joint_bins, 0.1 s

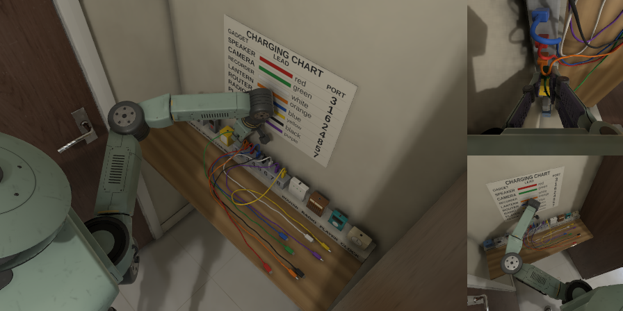R joints -51 111 87 91 88 104 51, 771 117 104, 7 37 -92, -100 0 -7, 15. Torso joints 612. Base. Camera 232 -410 960, 43 44 -79, 73 -69 1

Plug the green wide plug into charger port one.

128 127 129 128 129 127 128 13 128 128 128 128
